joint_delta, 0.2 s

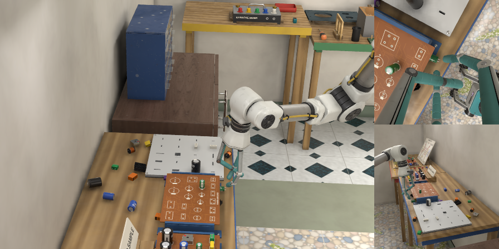R joints 9 27 -23 106 18 -99 -139, 489 -322 33, 13 -15 -98, -96 25 -16, 45, tips 0 46 164, 18 10 200, -18 10 200. Torso joints 523. Base. Camera 886 1218 1033, -15 -88 -45, -99 16 2

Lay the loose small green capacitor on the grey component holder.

R504493496467491529492499t500500501i500500500m500500500 B500500500
